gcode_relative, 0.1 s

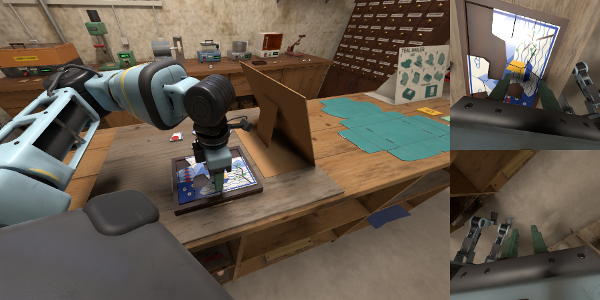R 414 -230 103, 0 0 -100, 50 -87 0, 25. L 399 227 70, 2 1 -100, -58 -81 -2, 57. Base. Head 38 41. Camera 214 51 384, 59 46 -66, 61 -79 0

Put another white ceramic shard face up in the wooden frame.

T2 G91 G1 X19.5 Y14.1 Z0.1 A0.1 B-0.1 C2.1 S56.7
